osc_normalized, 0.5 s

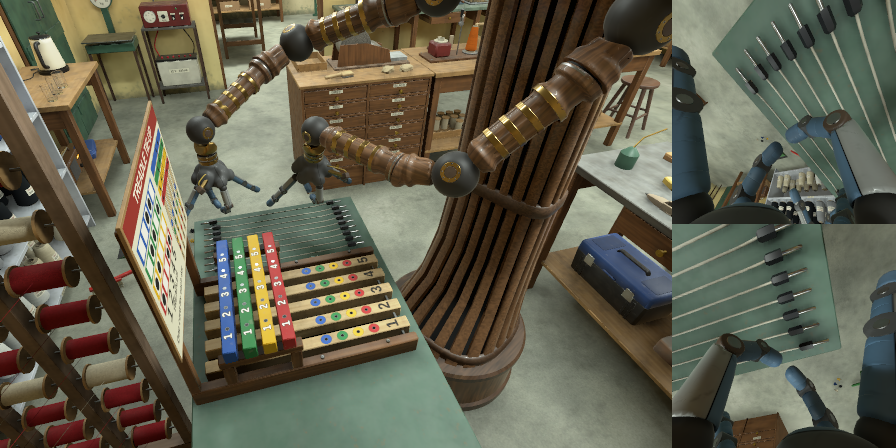R 679 -575 62, 0 5 -100, 2 -100 -5, 14, tips 0 -17 163, 144 0 159, 0 17 163, -144 0 159. L 421 -417 85, -9 -27 -96, 25 93 -28, 13, tips 0 17 163, 145 0 159, 0 -16 163, -145 0 159. Base. Camera 1078 470 853, -51 -58 -63, -75 66 -1

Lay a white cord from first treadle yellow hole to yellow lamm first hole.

[0.009, -0.077, -0.141, 0.027, -0.027, -0.303, 0.86, 0.000, 0.000, 0.000, 0.000, 0.000, 0.000, 0.000, 0.000, 0.000, 0.000, 0.000, 0.000, -0.385, -0.063, -0.274, 0.453, -0.197, -0.264, 0.86, 0.000, 0.000, 0.000, 0.000, 0.000, 0.000, 0.000, 0.000, 0.000, 0.000, 0.000, 0.000, 0.000, 0.000, 0.000]
